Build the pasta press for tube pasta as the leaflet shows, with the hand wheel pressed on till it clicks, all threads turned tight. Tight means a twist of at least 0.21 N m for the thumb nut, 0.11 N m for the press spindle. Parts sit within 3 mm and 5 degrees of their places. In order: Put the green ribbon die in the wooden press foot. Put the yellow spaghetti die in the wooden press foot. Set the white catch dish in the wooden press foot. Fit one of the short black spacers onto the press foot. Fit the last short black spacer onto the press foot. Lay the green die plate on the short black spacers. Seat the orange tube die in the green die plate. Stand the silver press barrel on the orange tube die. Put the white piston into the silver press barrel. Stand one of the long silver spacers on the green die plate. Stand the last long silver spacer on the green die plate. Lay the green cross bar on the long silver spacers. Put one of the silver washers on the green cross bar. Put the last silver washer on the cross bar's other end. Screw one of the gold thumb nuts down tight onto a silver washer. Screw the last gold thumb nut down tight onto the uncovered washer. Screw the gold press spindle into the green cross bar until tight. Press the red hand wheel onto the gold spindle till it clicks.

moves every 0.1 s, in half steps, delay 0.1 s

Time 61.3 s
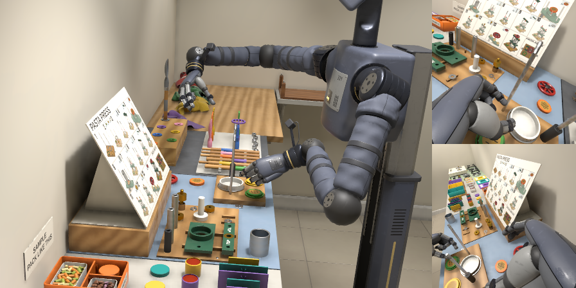C518 R494622710549573452430500429089t515495624i524599625m506599625r491540566l479539559e556590787 L533664654445560558572499569015t515474625i515432626m506457570r490459563l478460557e587648567

L471506400497464498500m500500502r500500502e520484467
L467504402497464498500m500500502r500500502l501500501
L464502402496462495500m500500502e529496482
L460502404496462495500m500500502r500501501e527500488
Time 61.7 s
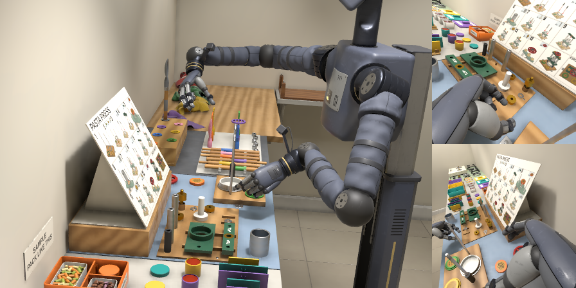C518 R494622710549573452430500429089t515495624i524599625m506599625r491540566l479539559e556590787 L526665631432562540550499587015t515474625i515432626m506457572r490459565l478460559e592645559

L457500404497466498500l500501501e527502491
L454498402498480499500
L453498404
L451496402500498500500
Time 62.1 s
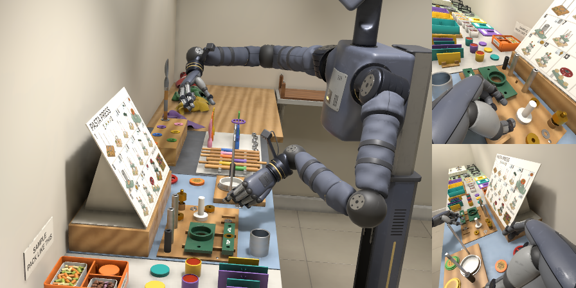C518 R494622710549573452430500429089t515495624i524599625m506599625r491540566l479539559e556590787 L516665609428564525532500595015t515474625i515432626m507457574r490460566l478461560e598643555

L450496404e510442444
L449494405e506442449
L446494406e507448458
L446496406e506454466
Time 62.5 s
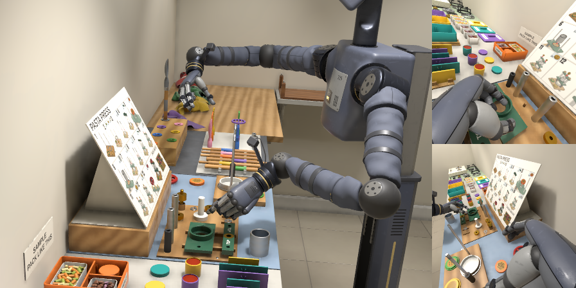C518 R494622710549573452430500429089t515495624i524599625m506599625r491540566l479539559e556590787 L505664588428564525532500595015t515474625i515432626m507457574r490460566l478461560e601631542

L445496407e502460474
L443498413e496470482
L444500422e490480490
L454506445e487492497
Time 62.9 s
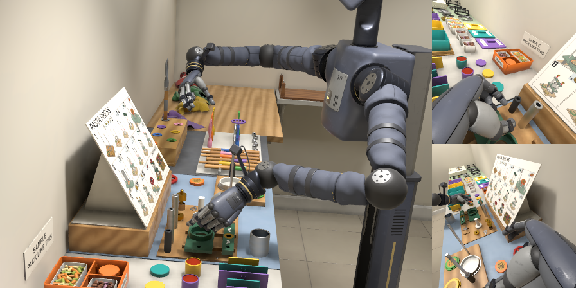C518 R494622710549573452430500429089t515495624i524599625m506599625r491540566l479539559e556590787 L492664568427564525532499595015t515474625i515432626m507457574r490460566l478461560e601622536

L468508470
L484506491
L497500498
hold
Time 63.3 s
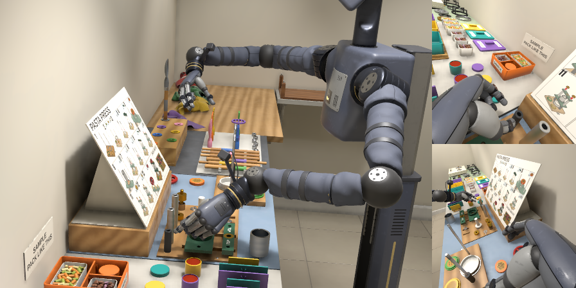C518 R494622710549573452430500429089t515495624i524599625m506599625r491540566l479539559e556590787 L486665562428564525532499595015t515474625i515432626m507457574r490460566l478461560e598621537

hold
L491508506
L480516513499500502500
L473522515
L473524512
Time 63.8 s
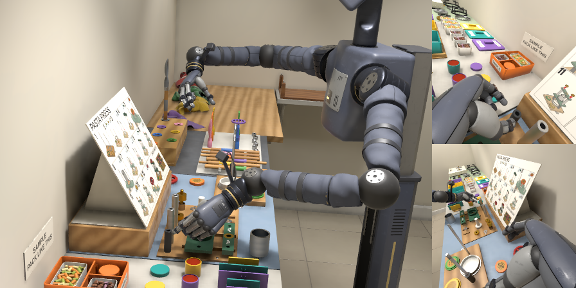C518 R494622710549573452430500429089t515495624i524599625m506599625r491540566l479539559e556590787 L484666563427564525532500595015t515474625i515432626m507457574r490460566l478461560e597624538

L478522509
L484516505
hold
hold
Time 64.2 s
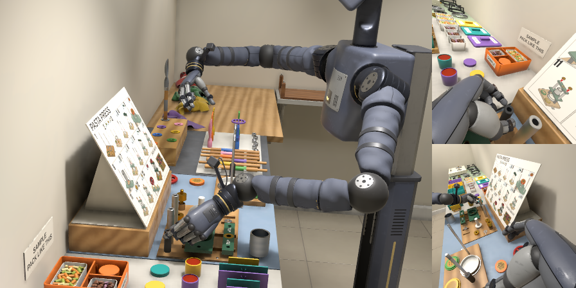C518 R494622710549573452430500429089t515495624i524599625m506599625r491540566l479539559e556590787 L479671565427564524532500595015t515474625i515432626m507457574r490460566l478461560e593628542

hold
hold
Lt500494500i500505500
Li500506500
Lt500494500i500507500
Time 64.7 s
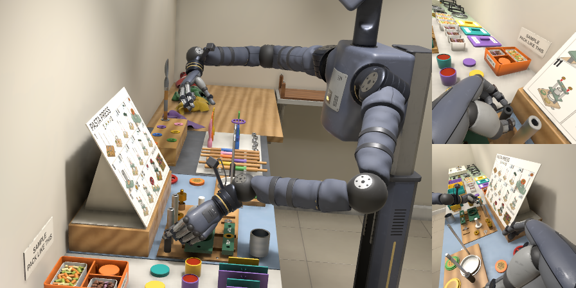C518 R494622710549573452430500429089t515495624i524599625m506599625r491540566l479539559e556590787 L479671565427564524532500595011t515471625i515435626m507457574r490460566l478461560e593628542

Lt500494500i501507500
Lt500497499i501504499
Lt500491497i501509497m500500499r500500498l501499498
Lt501486495i502513495m500500497r500500497
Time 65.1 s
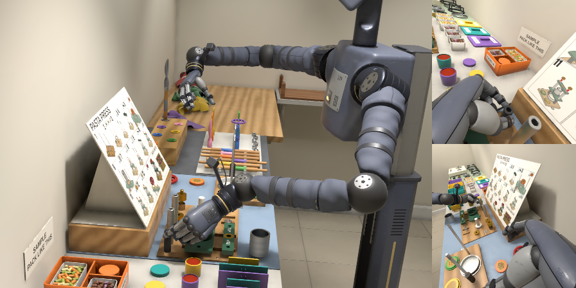C518 R494622710549573452430500429089t515495624i524599625m506599625r491540566l479539559e556590787 L479671565427564524532500595006t515469625i516439626m507457574r490460566l478461560e593628542

Lt502485495i502514495r500500497l501500497
L500496500t502484495i502515495m500500497r500500497l501500497
L500480500m500500497r500500497
L500460500m500500497r500500497l500500498
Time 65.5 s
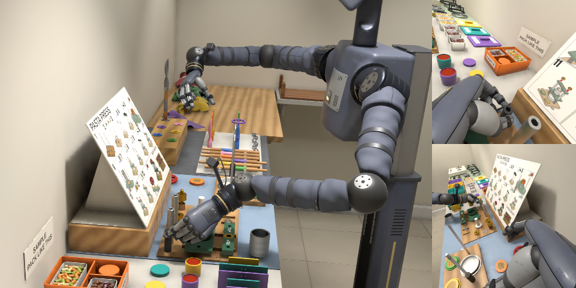C518 R494622710549573452430500429089t515495624i524599625m506599625r491540566l479539559e556590787 L479670565427564524532500595004t515467624i515439626m507457570r490460562l479461556e593628542

L506438502498506499500m500500497r500500497l500500498e503466477
L515424507498512499500e510452467
L533424523500522500500m500500497r500499497l500499498e526446462
L549430545500532500500
